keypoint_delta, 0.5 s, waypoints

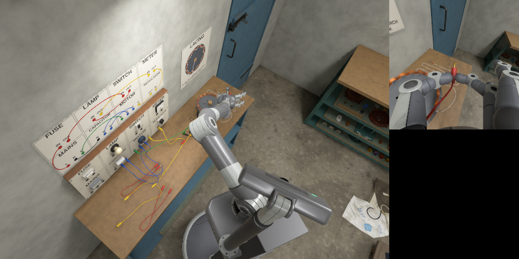R 332 1301 1094, 32 47 83, 95 -14 -29, 4, tips 0 -16 159, 30 95 176, 0 12 162, -30 94 176. Base. Camera 2381, 6 85 53, 100 -7 0

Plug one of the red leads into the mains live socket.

R511497508504498500495500502t500518487i500500500m500474482r500500500 B500500500
